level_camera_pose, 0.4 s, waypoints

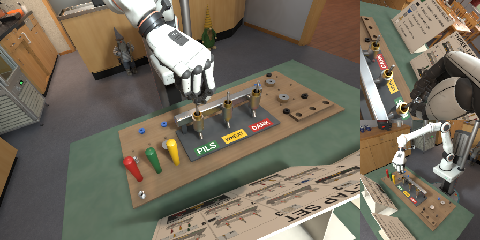R -1 302 400, 0 100 0, 84 0 -54, 7, tips 22 51 177, 33 77 178, 9 83 178, -14 58 86, -30 57 78. Base. Camera 518, -10 70 71, 99 14 0
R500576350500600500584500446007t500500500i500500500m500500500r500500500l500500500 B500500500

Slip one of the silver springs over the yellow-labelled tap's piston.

R500580350500600500584500446000t500505499i500498500m500497499l501500500
